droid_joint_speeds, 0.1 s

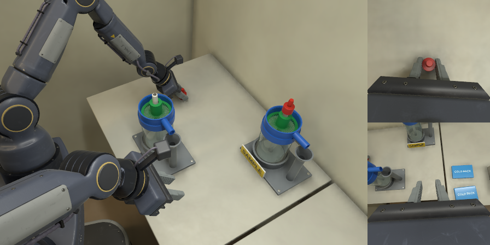R joints -24 1 6 127 132 -31 44, 413 -94 287, 59 18 -79, 28 -96 0, 30. L joints 29 45 -3 98 145 6 3, 556 416 18, 58 4 -81, 6 -100 0, 29. Torso joints 535. Base. Camera 363 -383 869, 15 61 -78, 97 -23 1

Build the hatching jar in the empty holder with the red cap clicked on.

[0.00, 0.00, 0.00, 0.00, 0.00, 0.00, 0.00, 0.72, 0.02, -0.18, 0.08, 0.08, -0.04, -0.12, 0.03, 0.82, 0.001, 0.000, 0.000, 0.00]
